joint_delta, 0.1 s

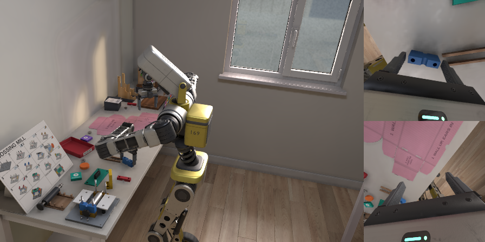R joints 71 86 -62 122 94 -99 81, 330 -370 231, -1 0 -100, -71 -70 1, 104. L joints 66 10 -96 99 65 -84 -21, 330 -33 31, 0 0 -100, 92 -39 0, 90. Torso joints 446. Base. Camera -282 1430 1072, 19 -88 -44, -97 -24 6

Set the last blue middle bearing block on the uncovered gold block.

L500500500500500500500472 B500500500
